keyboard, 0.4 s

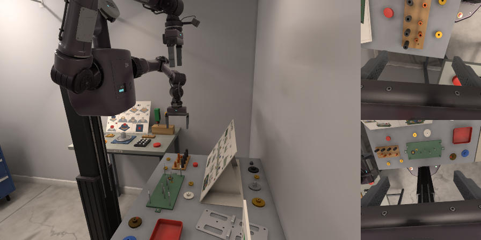R -18 17 825, 0 100 0, -22 0 -97, 110. L -38 390 1115, -3 100 -3, -99 -2 16, 110. Base. Camera 622, -2 30 95, 100 5 0

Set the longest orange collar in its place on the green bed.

L> f1 w1 i1 e3 l1
